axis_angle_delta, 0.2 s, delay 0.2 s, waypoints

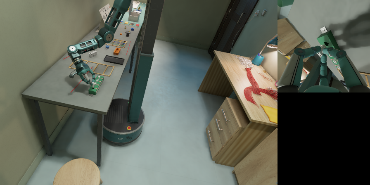R 275 313 881, -49 9 -86, 25 -94 -24, 11, tips 0 -18 152, 5 3 151, -15 9 152. Base. Camera 110 1286 1620, -15 -77 -62, -98 6 16

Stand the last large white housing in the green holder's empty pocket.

position: -0.2 -0.2 -0.4; rotation: 0.62 -0.75 0.24 1.0; gripper: 0.0; thumb: 0.0 0.4 -0.2; index: -0.1 -0.1 -0.1; middle: 0.4 -0.5 -0.2
base: 0.0 0.0 -0.1
